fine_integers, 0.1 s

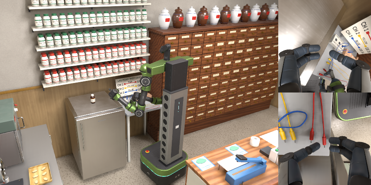R 367 191 32, 4 1 -100, -100 9 -4, 20, tips 0 -19 130, 12 18 131, -12 18 131. L 496 359 214, 65 -24 -73, 26 -83 50, 21, tips 0 20 130, 12 -18 130, -12 -18 131. Base. Camera -1659 1605 1385, 73 -54 -41, -60 -80 0
36685,19091,3239,-20968,22910,-373,1988,0,-1915,12965,1151,1783,13062,-1151,1783,13062,49618,35866,21439,25247,5917,8623,2072,0,1959,12957,1152,-1839,13033,-1151,-1808,13061,0,0,0

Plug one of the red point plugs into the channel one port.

36649,19186,994,-20773,23104,-376,2014,0,-1958,12969,1151,1845,13102,-1152,1845,13102,49621,35872,21437,25253,5916,8623,2047,0,1978,12964,1152,-1900,13072,-1152,-1838,13076,13,4,1
